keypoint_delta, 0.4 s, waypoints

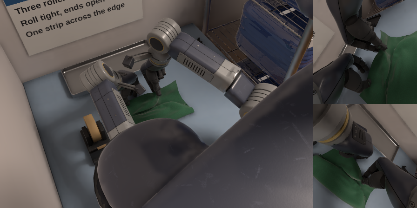R -25 734 633, 20 93 -31, -49 37 79, 0, tips 10 43 125, 17 51 126, 6 46 63, -10 43 56, -22 42 51. L -111 769 642, 1 100 1, -35 1 -94, 24, tips 15 -28 124, 23 -68 125, 6 -68 125, -10 -40 65, -21 -39 59. Base. Camera 1643, -3 78 62, 100 3 0

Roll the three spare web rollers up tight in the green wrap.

R500500500t507525490i505477489m500500500r500500500l501499500 L513505490494496482499502492t499504501i500498500m500499501r500500500l500500501 B500500500
